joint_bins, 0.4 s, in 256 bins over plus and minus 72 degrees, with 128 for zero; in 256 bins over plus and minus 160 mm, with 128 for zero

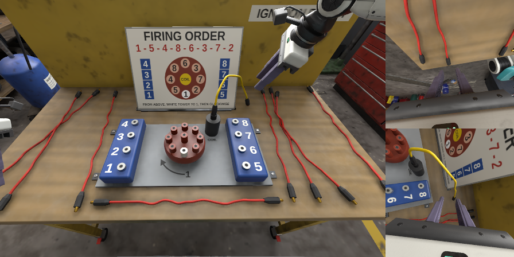R joints 116 41 -119 80 112 -60 -41, 617 -232 178, 32 22 -92, 92 -31 25, 38. L joints 109 66 -131 74 105 -110 0, 304 533 83, -64 2 -77, -4 -100 0, 38. Torso joints 373. Base. Head 0 50. Camera 147 0 487, 64 0 -77, 0 -100 0

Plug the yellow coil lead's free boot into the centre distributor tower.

110 112 131 97 128 127 108 76 128 128 128 128 128 128 128 76 128 128 128 128 128 128
